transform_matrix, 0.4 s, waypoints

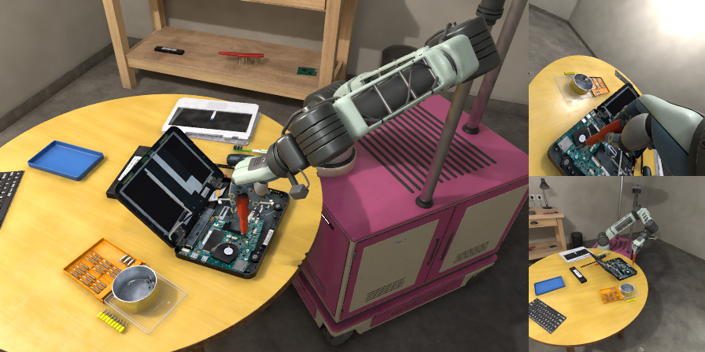R 696 314 942, 3 -13 -99, 81 -58 10, 3, tips 14 33 104, 16 62 108, 3 35 53, -8 32 49, -18 32 45. Camera 917 862 1523, -32 -68 -66, -91 42 0
matrix: 0.590 0.806 0.033 0.696 0.803 -0.583 -0.125 0.314 -0.082 0.100 -0.992 0.942; gripper: 0.003; thumb: 0.014 0.033 0.104; index: 0.016 0.062 0.108; middle: 0.003 0.035 0.053; ring: -0.008 0.032 0.049; little: -0.018 0.032 0.045

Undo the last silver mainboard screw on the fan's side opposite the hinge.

matrix: 0.590 0.807 0.032 0.696 0.803 -0.583 -0.125 0.313 -0.082 0.100 -0.992 0.945; gripper: 0.000; thumb: 0.015 0.045 0.099; index: 0.016 0.050 0.106; middle: 0.004 0.034 0.053; ring: -0.008 0.032 0.050; little: -0.017 0.032 0.045
